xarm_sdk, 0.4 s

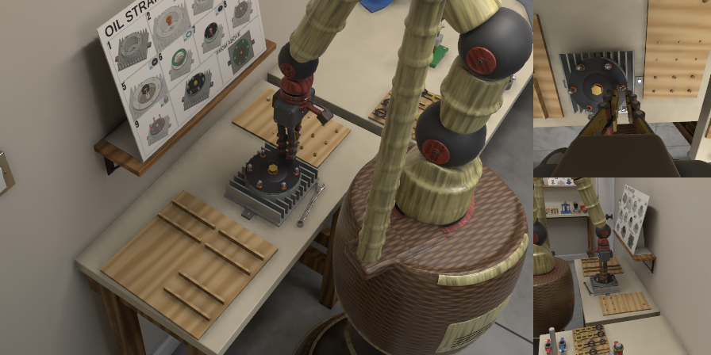R 342 151 93, 1 0 -100, 46 -89 0, 13. Camera -602 755 1329, 56 -32 -77, -47 -88 3
arm.set_servo_cartesian([342.5, 150.6, 93.0, 179.7, -0.7, 27.7])
arm.set_gripper_position(84)

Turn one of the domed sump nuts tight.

arm.set_servo_cartesian([368.6, 160.8, 91.7, 180.0, -0.3, 27.7])
